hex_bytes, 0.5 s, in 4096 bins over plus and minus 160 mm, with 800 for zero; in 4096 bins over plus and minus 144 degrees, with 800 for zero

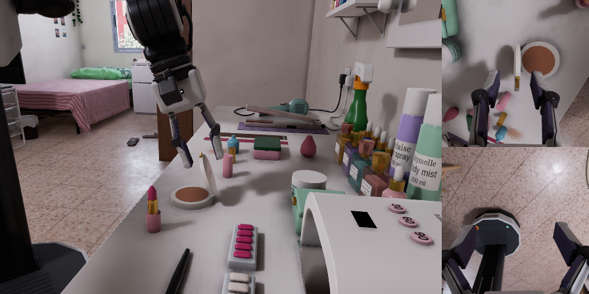R -479 14 108, 0 100 0, -80 0 -60, 96. L -28 169 487, 31 95 0, -95 31 2, 42. Camera 253, 1 31 95, 100 -2 0

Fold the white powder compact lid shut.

8027F67FF80080080000080375B7507538088058FF
